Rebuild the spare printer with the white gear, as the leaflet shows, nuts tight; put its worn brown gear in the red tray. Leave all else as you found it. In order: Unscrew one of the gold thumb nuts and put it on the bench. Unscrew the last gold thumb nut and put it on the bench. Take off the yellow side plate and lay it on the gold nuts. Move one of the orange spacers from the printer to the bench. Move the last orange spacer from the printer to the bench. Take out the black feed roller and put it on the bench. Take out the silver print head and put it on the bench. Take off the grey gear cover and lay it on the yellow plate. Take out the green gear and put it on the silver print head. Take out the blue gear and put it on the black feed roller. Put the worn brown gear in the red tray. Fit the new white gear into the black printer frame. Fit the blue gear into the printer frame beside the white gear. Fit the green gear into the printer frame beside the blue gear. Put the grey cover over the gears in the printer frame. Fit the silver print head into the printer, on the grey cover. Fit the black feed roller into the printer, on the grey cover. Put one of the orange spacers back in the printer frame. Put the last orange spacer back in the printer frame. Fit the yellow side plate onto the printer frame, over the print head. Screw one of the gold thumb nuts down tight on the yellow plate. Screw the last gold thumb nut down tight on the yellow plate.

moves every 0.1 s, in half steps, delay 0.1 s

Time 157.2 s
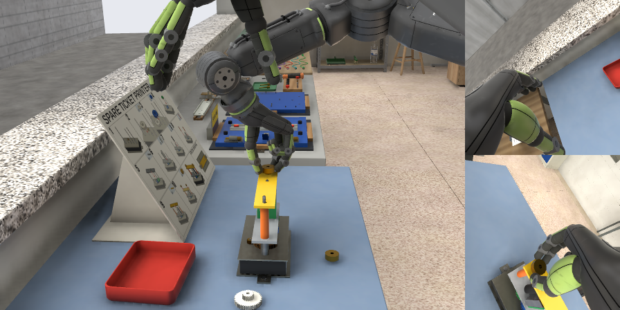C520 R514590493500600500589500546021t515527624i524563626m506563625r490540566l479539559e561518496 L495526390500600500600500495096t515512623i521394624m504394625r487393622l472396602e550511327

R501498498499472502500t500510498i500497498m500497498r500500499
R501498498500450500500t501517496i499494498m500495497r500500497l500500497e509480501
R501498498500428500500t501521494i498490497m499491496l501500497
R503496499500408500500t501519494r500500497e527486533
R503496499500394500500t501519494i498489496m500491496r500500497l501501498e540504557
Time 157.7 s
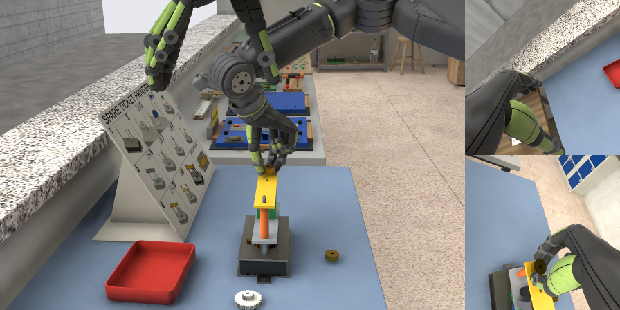C520 R514590493500600500558500581017t516530624i524562625m506562625r490540563l479539557e566514500 L495526390500600500600500495096t515512623i521394624m504394625r487393622l472396602e550511327

R503498499500390500500l501501498e550516568
R503498499500388500500r500500497l500500498e561530577
R501496498500388500500t500519494m500492497r500500497l500500498e568538577
R501496498500388500500e577538573
R503496499499390502500t499519494r500501497l500501498
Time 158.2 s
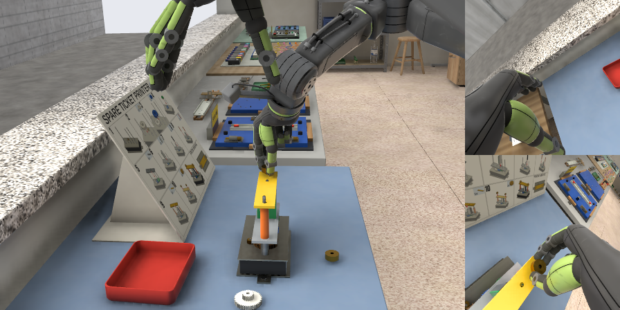C520 R514590493500600500468500595017t517529624i523562625m506561624r490540559l479540554e579519516 L495526390500600500600500495096t515512623i521394624m504394625r487393622l472396602e550511327

R503496499499390502500
R503496499500396500500
R503496499500404500500r499501499l500501499
R501496498500412500500e549518520
R502496501497422501500
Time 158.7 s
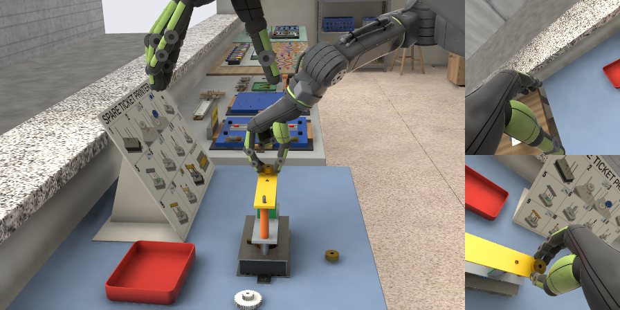C520 R514590493500600501403500523017t516530624i524562625m506561625r490541557l479541552e601528531 L495526391500600499600500495096t515512623i521394624m504394625r487393622l472396602e550511327

R502496501497428501500t499518494r500502499
R500496500500430500500
R500496500500430500500
R500496500498430499500e479524496
R500496500498428499500e466536494
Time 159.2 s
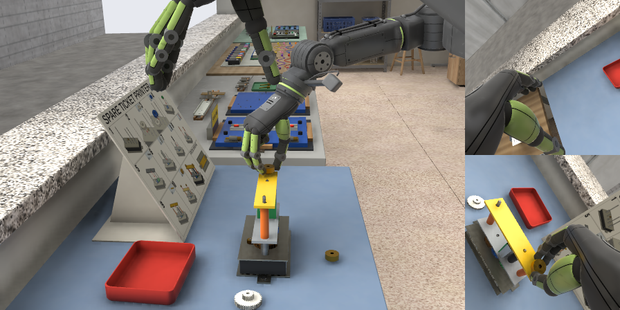C520 R514590493500600501411500454017t516530624i524562625m506561625r490543556l478542551e605531532 L495526390500600500600500495096t515512623i521394624m504394625r487393622l472396602e550511327

R500496500498418499500e452538487
R500496500498408499500
R501496498497400498500
R501496498499394497500
R501496498499390497500t498518494
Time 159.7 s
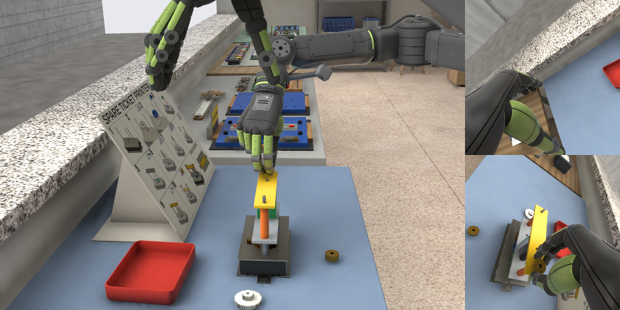C520 R514589493499600501483500401017t516530624i524563625m506562625r490543556l478542551e586539525 L495526390500600499600500495096t515512623i521394624m504394625r487393622l472396602e550511327

R501498498499388497500e398494426 Le500500500
R501498498499388497500
R501496498501390498500
R502496497501400498500e438482429 Le499500502
R502496497499412497500e453460439
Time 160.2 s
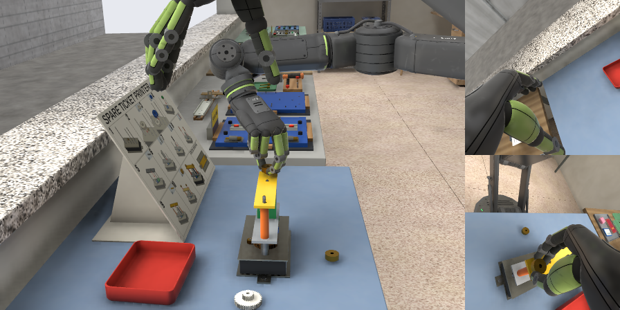C520 R514590493499600500577501436017t515531624i524563625m506562625r490543556l478542551e565537507 L495526390500600499600500495096t515512623i521394624m504394625r487393622l472396602e550511327

R503496499501422498500e465456450
R503496499501438498500e478468463
R504496498501456498500
R502496497500478500500
hold
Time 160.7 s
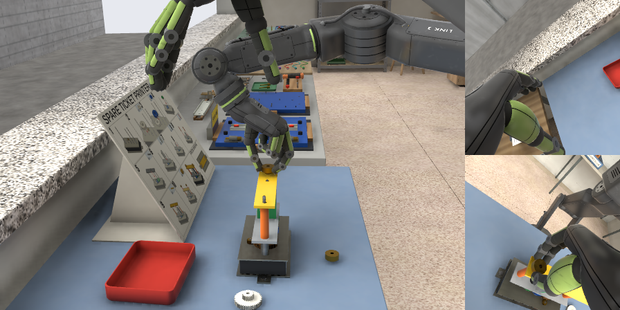C520 R514590493500600499599500487017t515530624i524562625m506562625r490543556l478542551e561530500 L495526390500600500600500495096t515512623i521394624m504394625r487393622l472396602e550511327

Rt499511497i499492498m500493497
hold
hold
Ri499493498
R501496498500502500500t499506499i499497499m500497499
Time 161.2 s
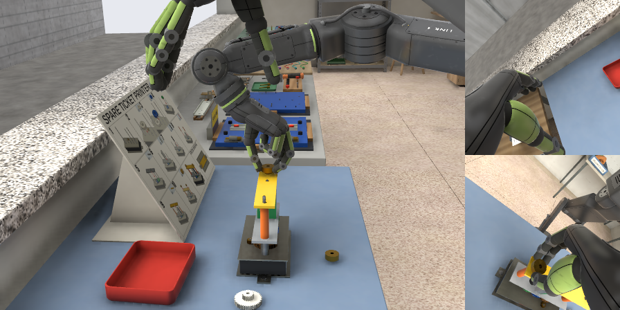C520 R514590493500600499599500489017t514530624i524562625m506562625r490543556l478542551e561530500 L495526390500600499600500495096t515512623i521394624m504394625r487393622l472396602e550511327

R503496499500510500500t500499500i500501500m500501500
R502496497502528501500t500498500i500503500m500502500
R502498497502550501500t500496500i500504500m500504500e505504508
R503498499500576500500t500494500i499506500m500506500r500498502l500499502
R503496499500598500500t501495500r500499504l501498503
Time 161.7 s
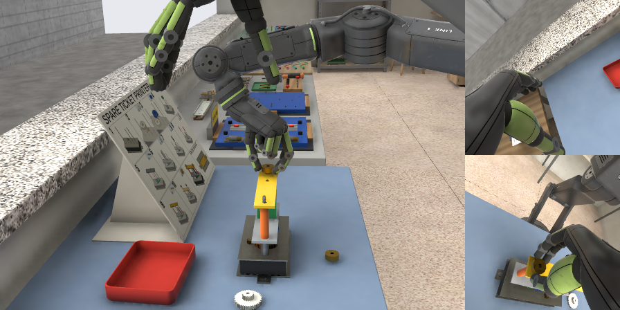C520 R514589493500600500588500453026t514526624i524567626m506567625r490543556l478542551e563531503 L495526390500600500600500495096t515512623i521394624m504394625r487393622l472396602e550511327

R503498499500606500500t501498500r500498507l500498506e547504557
R504498500500608500500l500500504
R504496498499608502500r500500504l500500502
R502496497499608502500r500500502l500500502
R502496497502608501500r500500502
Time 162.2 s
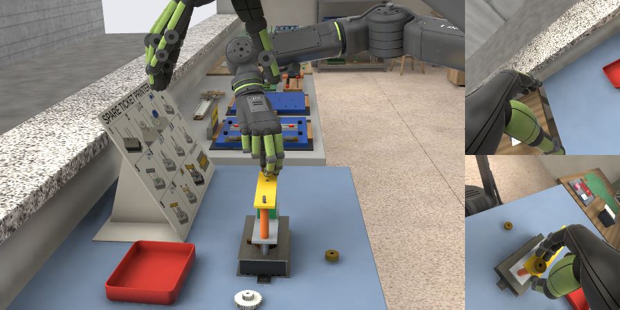C520 R514590493500600500517500401032t515523624i524570626m506570625r490541563l478540557e577531518 L495526391500600499600500495096t515512623i521394624m504394625r487393622l472396602e550511327

R504496498502608501500
R504496498501598503500r500500502l501500501e582492538
R502496497500588504500r500499501
R502496497499580502500r500499501
R502498497500574500500l500499501
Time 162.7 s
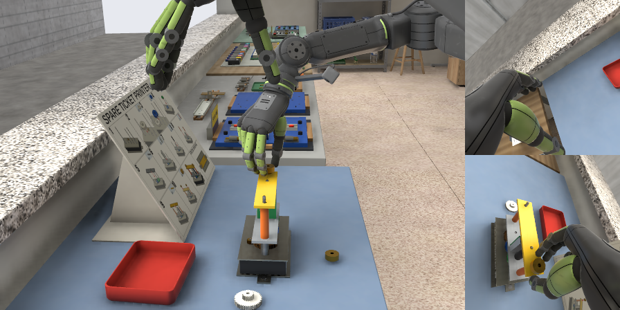C520 R514589494500600501426501433032t515523624i524570626m506570625r490540566l479540559e602530531 L495526390500600500600500495096t515512623i521394624m504394625r487393622l472396602e550511327

R502498497500570500500
R502496497500568500500
R502496497500570500500e505510503
R501498498500572500500e496520502
R502498501502576501500e479524496
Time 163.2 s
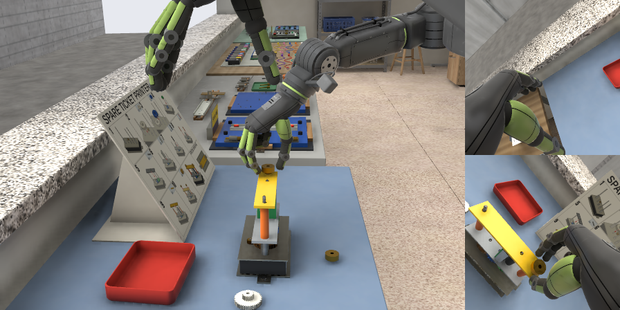C520 R514590493501600500400501493032t515523624i524570626m506570625r490540566l478539560e605531532 L495526390500600499600500495096t515512623i521394624m504394625r487393622l472396602e550511327

R500496500502586501500
R501498498500596500500
R499496497502604501500
R501496498502608501500
R502498497500608500500e410478445
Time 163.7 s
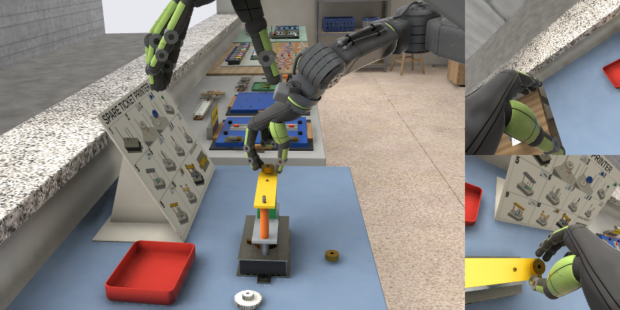C520 R514589494500600500426500567032t515523624i524570626m506570625r490540566l478539560e593531528 L495526390500600499600500495096t515512623i521394624m504394625r487393622l472396602e550511327

R502498497501608498500
R503496499501610498500e419490436
R504498498501610498500e429484436
R504498498501608498500e439468432
R502496497501608498500e448474435
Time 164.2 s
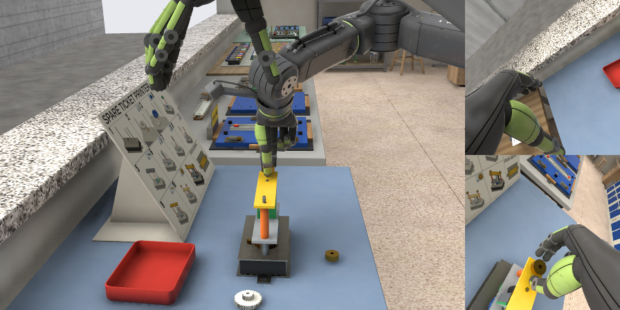C520 R514590493500600499529501596032t515523624i524570626m506570625r490540566l478539560e569525509 L495526390500600499600500495096t515512623i521394624m504394625r487393622l472396602e550511327

R503494499502610501500e456486442
R503496499502602501500e464502455
R501498498500576500500e475498464
R504500498498550499500e480474460
R503494499500526500500e487466464
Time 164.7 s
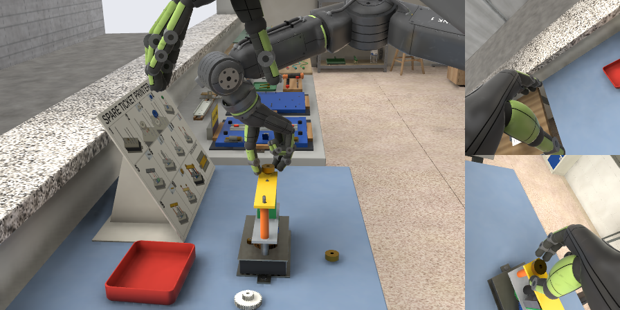C520 R514590493500600499588500548032t515523624i524570626m506570625r490540566l478539560e562523500 L495526390500600499600500495096t515512623i521394624m504394625r487393622l472396602e550511327

hold
hold
R503500499500500500500
hold
Rt500502500i500497500m500497500
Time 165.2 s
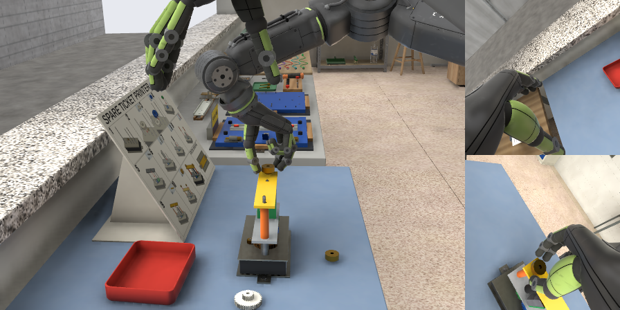C520 R514589493500600500591500541032t515523624i524570626m506570625r490540566l478539560e561519495 L495526390500600500600500495096t515512623i521394624m504394625r487393622l472396602e550511327

R502496497500498500500t500505500i500494500m500495500
R502496497500496500500t500505500m500495500
R502498497500494500500t500505500i500494500m500494500
R504498498499494502500t500499500i500494500m500495500
R503498499499494502500t500499500i500494500m500494500
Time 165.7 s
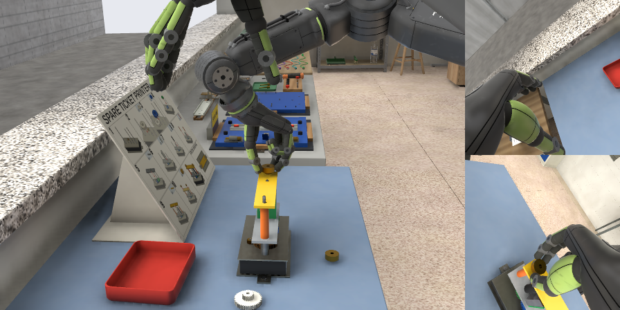C520 R514590493500600500590500544021t515528625i524564626m506564626r490540566l478539560e561519495 L495526390500600500600500495096t515512623i521394624m504394625r487393622l472396602e550511327

R503498499500494500500t500506499i500497499m500498499
R501498498500488500500t501515496i499495497m500496497r500500498l501501498
R499498497500478500500t502523493i498492496m500493496r500500497
R501496498500456500500i498491496l501501497
R503496499502432501500t501519494i498489497m499491497r500500497e515474509
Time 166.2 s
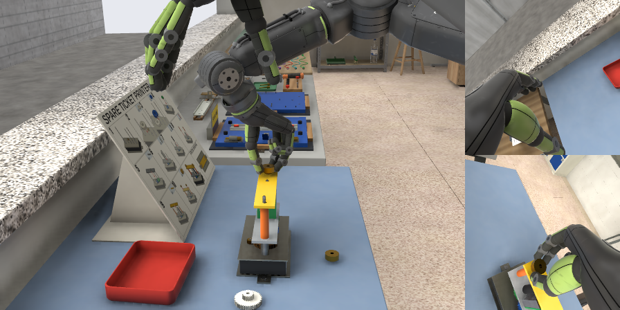C520 R514590493500600499582500557018t516530624i524563625m506562625r490540564l479540558e561518496 L495526390500600500600500495096t515512623i521394624m504394625r487393622l472396602e550511327

R504496500502412501500t501513497i499491498m499494498r500500497l500500498e527478526
R504496500500398500500r500500497l500500498e536496548
R503498499498392499500t501516495i499491497m500494497r500500497l500500498e547510564
R502498501500390500500t500519494i499490497m500493497r500500497l500501498e555522571
R501498498499388502500t500520493i498489496l500501498e567536578
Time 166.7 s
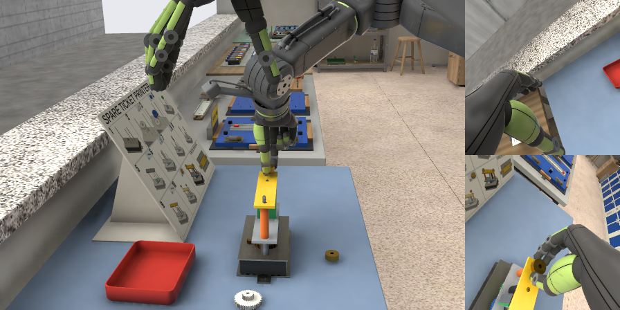C520 R514590493500600500495500600017t516529624i524562626m506561625r490540559l479540554e574516511 L495526390500600500600500495096t515512623i521394624m504394625r487393622l472396602e550511327

R501496498499388502500m500493497r500501498l500501498e577550580
R500496500500390500500l500501498
R500496500500390500500r500501498
R501496498500394500500e582524546
R501496498499400502500
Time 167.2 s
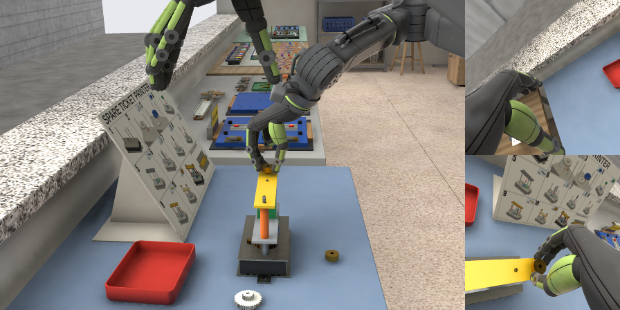C520 R514589493501600500411501546017t516530624i523562625m506561625r490541557l478542552e596526528 L495526391500600499600500495096t515512623i521394624m504394625r487393622l472396602e550511327

R501496498499408502500r499502499l500500499
R500496500499418502500
R500496500500426500500
R501496498500428500500
R501496498500428500500
